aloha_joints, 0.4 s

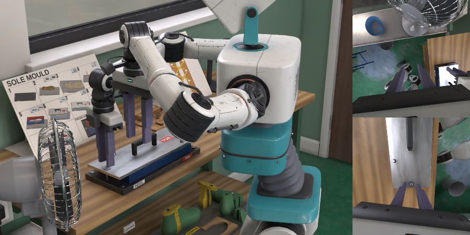R joints 95 -10 -101 58 -80 82 12, 488 98 88, 1 0 -100, -82 57 0, 34. L joints 145 74 -110 124 -59 109 -62, 300 321 288, 0 0 -100, 91 -42 0, 45. Torso joints 335. Base. Camera -152 1599 887, 25 -89 -38, -97 -26 -1
[2.525, 1.291, -1.918, 2.166, -1.031, 1.894, -1.089, 0.35, 1.657, -0.170, -1.765, 1.019, -1.391, 1.433, 0.206, 0.26, 0.335, 0.000, 0.000, 0.000]

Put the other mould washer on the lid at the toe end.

[2.525, 1.289, -1.918, 2.166, -1.030, 1.894, -1.089, 0.35, 1.737, -0.021, -1.726, 1.214, -1.358, 1.471, 0.289, 0.26, 0.335, 0.000, 0.000, 0.000]
